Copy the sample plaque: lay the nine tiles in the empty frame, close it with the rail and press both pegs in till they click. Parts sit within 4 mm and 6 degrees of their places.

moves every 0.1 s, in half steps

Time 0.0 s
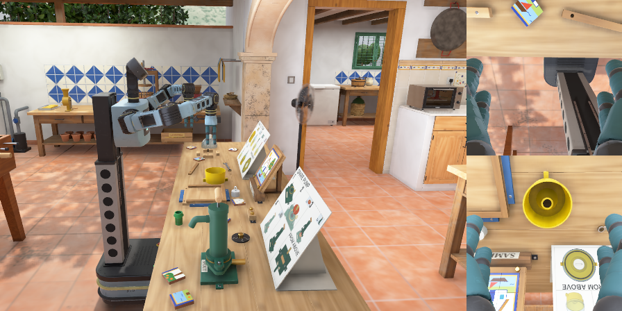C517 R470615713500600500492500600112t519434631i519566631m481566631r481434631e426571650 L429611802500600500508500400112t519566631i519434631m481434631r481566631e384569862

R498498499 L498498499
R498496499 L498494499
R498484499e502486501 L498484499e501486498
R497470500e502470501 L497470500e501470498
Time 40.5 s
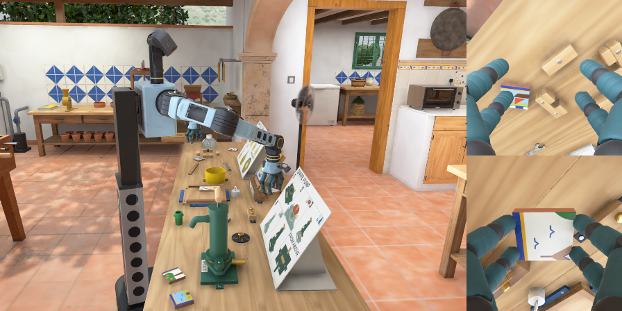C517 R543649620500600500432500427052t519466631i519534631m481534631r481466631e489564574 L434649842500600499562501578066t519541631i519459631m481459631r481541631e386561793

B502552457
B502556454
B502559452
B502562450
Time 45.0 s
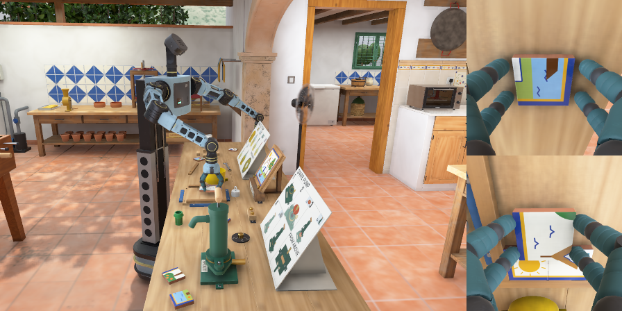C517 R474665661500600500400500492052t519466631i519534631m481534631r481466631e408570662 L546673897500600500599500516065t519541631i519459631m481459631r481541631e484578876

R497512497
R498512499
R498512499
R497512500
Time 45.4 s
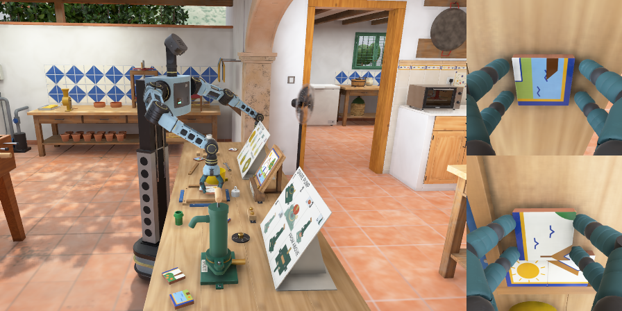C517 R474667661500600500400500492052t519466631i519534631m481534631r481466631e408571663 L546673896500600500599500516065t519541631i519459631m481459631r481541631e484578876

R497512500
R497510500
R497510500
hold
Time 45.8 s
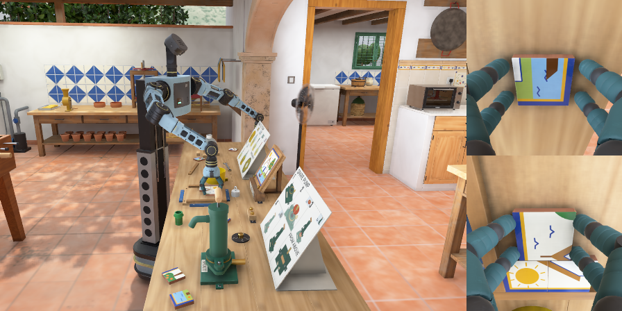C517 R474670661500600500400500492052t519466631i519534631m481534631r481466631e409573663 L546673897500600500599500516065t519541631i519459631m481459631r481541631e484578876

hold
hold
R500502500t500505499i500491499m500491499r500508499 Lt500495500i500505500m500505500r500494500
Rt500501500i500501500m500501500r500501500 L497500497
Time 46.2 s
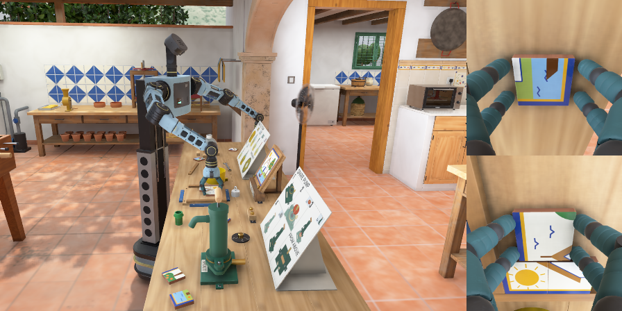C517 R474670661500600500400500492052t519466631i519535631m481535631r481466631e409573663 L546673897500600500599500516063t519540631i519460631m481460631r481540631e484578876

Rt500498500i500502500m500502500r500498500 Lt500495500i500505500m500505500
R500500500501498498500t500496500i500504500m500504500r500496500 Lt500495500i500505500m500505500r500495500
R500494500502498489500t500496500r500496500 Lt500495500i500505500m500505500r500495500
R500488500501500477500t500497500 Lt500499500i500502500m500502500r500499500
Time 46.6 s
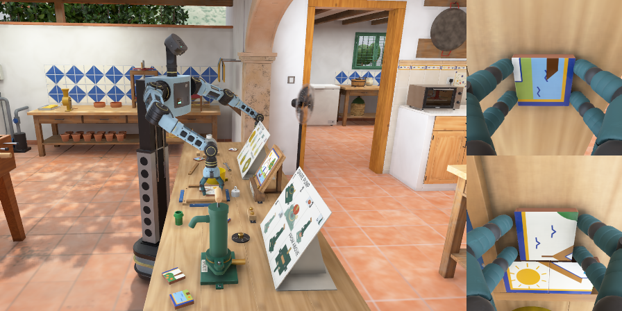C517 R474670661504600500400504491060t519462631i519539631m481539631r481462631e409573663 L546673896500600500599500516054t519534631i519464631m481464631r481535631e484578876

R506486502501500472500r500498500 Lt500496499i500508499m500508499r500492499
R515488505502500473500t500499500 L497496500t500491499i500515498m500515498r500486498
R525492505503500481500 L497490500t500488498i500519497m500518497r500482497
R529496506 L497480500t500489498i500518497
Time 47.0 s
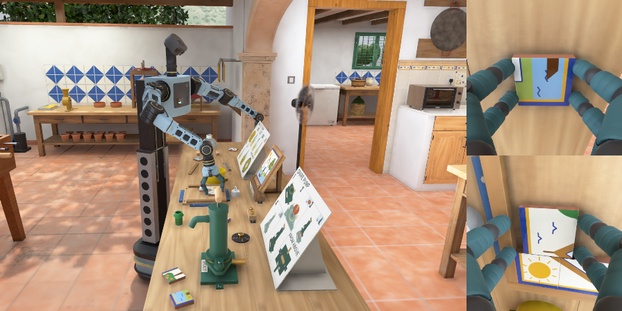C517 R477668662517598501402517491062t519461631i519539631m481539631r481461631e403571662 L546673896500600500599500516052t519534631i519465631m481465631r481534631e484578876

R525498505 L496458499
R519498503 L493436496500504500500
L487420491500518500500
R503498500 L476416482500534500500
